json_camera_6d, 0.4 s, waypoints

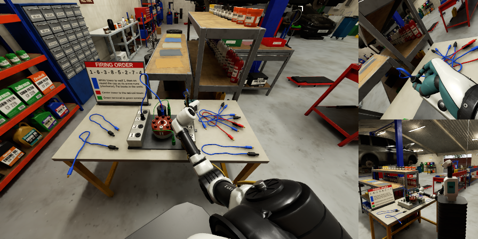R 53 -116 789, -39 -34 86, 92 -21 34, 4, tips 15 35 123, 15 63 124, 7 45 63, -10 43 56, -22 42 51. Base. Head -30 42. Camera 651, 1 -72 -69
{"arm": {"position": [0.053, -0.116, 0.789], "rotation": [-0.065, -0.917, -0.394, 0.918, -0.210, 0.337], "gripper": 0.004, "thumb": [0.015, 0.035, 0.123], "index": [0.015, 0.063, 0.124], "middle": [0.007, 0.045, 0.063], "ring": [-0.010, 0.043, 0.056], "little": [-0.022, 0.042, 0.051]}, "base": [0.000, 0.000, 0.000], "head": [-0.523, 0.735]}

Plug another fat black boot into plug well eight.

{"arm": {"position": [0.041, -0.090, 0.834], "rotation": [-0.055, -0.909, -0.414, 0.896, -0.228, 0.382], "gripper": 0.000, "thumb": [0.019, 0.071, 0.104], "index": [0.024, 0.022, 0.100], "middle": [0.007, 0.045, 0.063], "ring": [-0.010, 0.043, 0.056], "little": [-0.021, 0.041, 0.051]}, "base": [0.000, 0.000, 0.000], "head": [-0.522, 0.735]}
